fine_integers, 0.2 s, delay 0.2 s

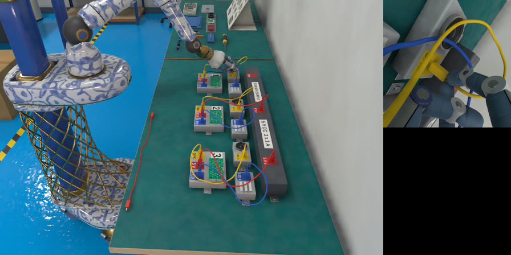R 698 239 67, 78 22 -59, 59 6 80, 15, tips 0 29 103, 8 4 144, -8 4 144. Base. Camera 570 -1177 780, -5 79 -61, 100 5 -2
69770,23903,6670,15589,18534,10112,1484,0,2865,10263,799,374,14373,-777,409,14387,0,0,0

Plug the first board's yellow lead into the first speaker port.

69762,23897,6644,15595,18537,10111,1515,0,2850,10217,-838,-369,13479,842,-438,13490,-2,-2,0
